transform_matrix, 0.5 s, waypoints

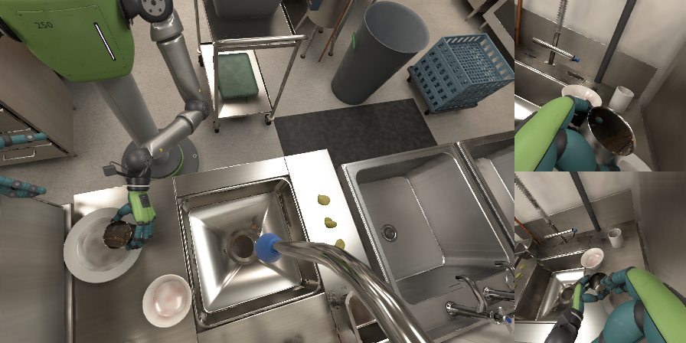R 487 -99 341, 3 79 -61, 93 -25 -28, 96, tips 15 -12 123, 21 106 124, 4 106 125, -13 107 122, -28 104 102. L 647 -34 122, 47 -74 -48, -87 -48 -11, 66, tips 16 -6 124, 21 -86 125, 4 -88 125, -12 -89 121, -28 -87 110. Camera 799 206 882, -28 25 -93, 33 93 15
right matrix: 0.370 0.928 0.031 0.487 0.555 -0.248 0.794 -0.099 0.745 -0.277 -0.607 0.341; gripper: 0.096; thumb: 0.015 -0.012 0.123; index: 0.021 0.106 0.124; middle: 0.004 0.106 0.125; ring: -0.013 0.107 0.122; little: -0.028 0.104 0.102
left matrix: 0.153 -0.871 0.467 0.647 -0.471 -0.480 -0.740 -0.034 0.869 -0.107 -0.483 0.122; gripper: 0.066; thumb: 0.016 -0.006 0.124; index: 0.021 -0.086 0.125; middle: 0.004 -0.088 0.125; ring: -0.012 -0.089 0.121; little: -0.028 -0.087 0.110

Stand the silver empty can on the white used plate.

left matrix: 0.141 -0.913 0.383 0.635 -0.316 -0.408 -0.856 -0.116 0.938 0.000 -0.346 0.108; gripper: 0.051; thumb: 0.016 -0.027 0.123; index: 0.021 -0.074 0.125; middle: 0.004 -0.081 0.124; ring: -0.012 -0.087 0.122; little: -0.028 -0.086 0.109
